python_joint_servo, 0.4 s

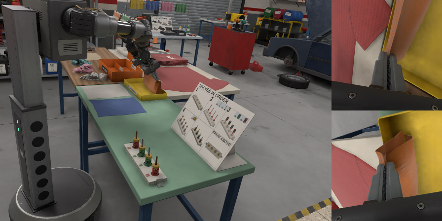R joints 86 -4 -121 55 -56 -19 -102, 707 -71 134, 51 -14 -85, -82 21 -53, 2. L joints 86 8 -122 55 -35 -7 39, 758 122 137, 52 -13 -84, -82 21 -54, 2. Torso joints 843. Base. Camera -495 -1384 697, 65 64 -41, 73 -67 11
right.servo_j([1.496, -0.078, -2.106, 0.966, -0.976, -0.323, -1.778])
right.gripper.move(0.002)
left.servo_j([1.496, 0.144, -2.122, 0.965, -0.612, -0.114, 0.684])
left.gripper.move(0.002)
torso.move(0.843)
base.move(0.000, 0.000, 0.000)

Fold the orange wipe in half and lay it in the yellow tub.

right.servo_j([1.477, -0.071, -2.105, 1.032, -0.985, -0.377, -1.726])
right.gripper.move(0.000)
left.servo_j([1.480, 0.184, -2.121, 1.054, -0.595, -0.183, 0.696])
